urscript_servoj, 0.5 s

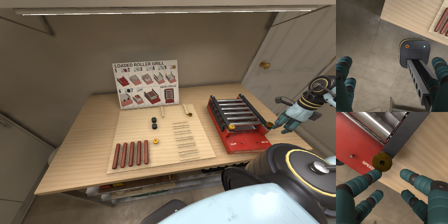R joints 89 130 -88 95 -89 91 -139, 149 -658 133, 1 1 -100, 25 -97 -1, 25, tips 19 -22 131, 19 19 130, -19 22 131, -19 -22 131. L joints 6 126 23 105 134 -104 116, 347 339 388, 0 0 -100, 0 -100 0, 112, tips 19 66 131, 19 -66 131, -19 -66 131, -19 66 131. Torso joints 717. Base. Head -28 46. Camera 120 -38 559, 61 -33 -72, -48 -88 0
servoj([1.5547, 2.2733, -1.5425, 1.6655, -1.5466, 1.5855, -2.4286]) # right
rq_move(197) # right
set_thumb([0.019, -0.022, 0.131]) # right
set_index([0.019, 0.019, 0.130]) # right
set_middle([-0.019, 0.022, 0.131]) # right
set_ring([-0.019, -0.022, 0.131]) # right
servoj([0.1019, 2.2017, 0.3971, 1.8365, 2.3369, -1.8088, 2.0322]) # left
rq_move(0) # left
set_thumb([0.019, 0.066, 0.131]) # left
set_index([0.019, -0.066, 0.131]) # left
set_middle([-0.019, -0.066, 0.131]) # left
set_ring([-0.019, 0.066, 0.131]) # left
set_torso([0.717])
set_base([0.000, 0.000, 0.0000])
set_head([-0.4952, 0.7990])

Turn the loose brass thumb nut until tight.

servoj([1.5754, 2.2882, -1.5463, 1.8176, -1.5611, 1.5930, -2.2914]) # right
rq_move(199) # right
set_thumb([0.019, -0.018, 0.130]) # right
set_index([0.019, 0.022, 0.131]) # right
set_ring([-0.019, -0.021, 0.131]) # right
servoj([0.1078, 2.1993, 0.3957, 1.8405, 2.3366, -1.8112, 2.0343]) # left
set_base([0.000, 0.000, 0.0013])
